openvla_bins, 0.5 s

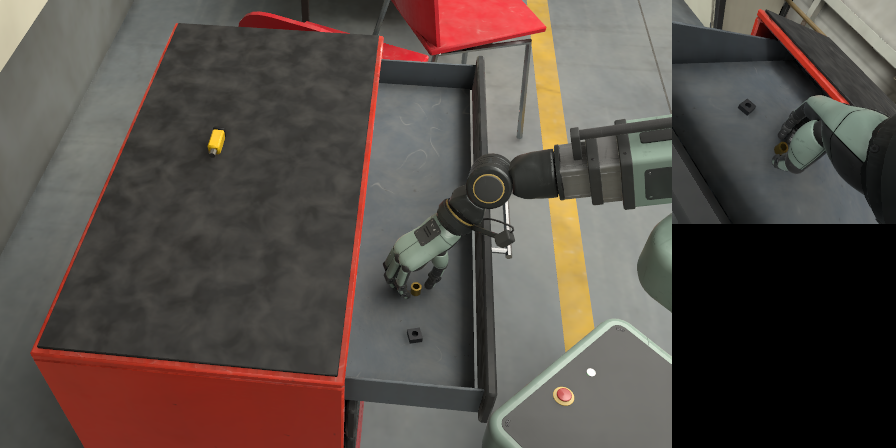R 137 105 1260, 0 66 75, -95 24 -20, 27, tips 15 26 124, 22 68 125, 4 68 125, -12 69 122. Camera 1032, 0 -66 -75

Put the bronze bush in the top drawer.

129 111 109 128 128 128 123 128 119 128 128 136 128 128 137 128 128 137 128
